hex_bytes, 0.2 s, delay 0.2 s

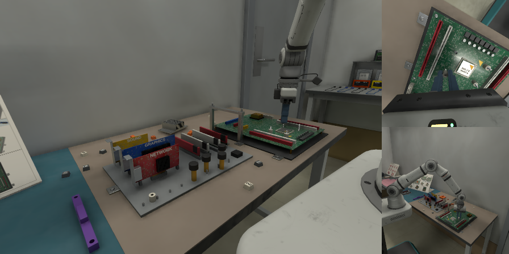R 349 218 713, 0 100 0, -35 0 -94, 12. Base. Camera 268, -1 32 95, 100 3 0

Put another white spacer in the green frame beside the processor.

80180183A800800800E9E800800800
